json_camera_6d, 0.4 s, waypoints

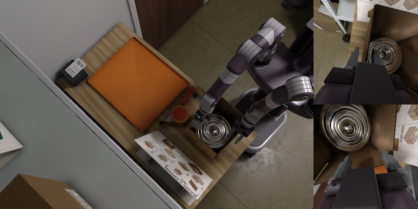R 233 80 1649, -5 45 89, -71 61 -36, 94. L 398 175 1630, -37 66 65, -71 -65 26, 40. Base. Camera 2649, -7 -30 -95
{"right": {"position": [0.233, 0.080, 1.649], "rotation": [0.704, 0.649, -0.289, -0.708, 0.610, -0.355], "gripper": 0.094}, "left": {"position": [0.398, 0.175, 1.630], "rotation": [-0.597, 0.364, -0.715, -0.711, -0.653, 0.261], "gripper": 0.040}, "base": [0.000, 0.000, 0.000]}

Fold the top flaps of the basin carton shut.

{"right": {"position": [0.233, 0.080, 1.649], "rotation": [0.698, 0.655, -0.291, -0.714, 0.604, -0.353], "gripper": 0.094}, "left": {"position": [0.397, 0.175, 1.630], "rotation": [-0.599, 0.357, -0.717, -0.707, -0.656, 0.264], "gripper": 0.000}, "base": [0.000, 0.000, -0.001]}
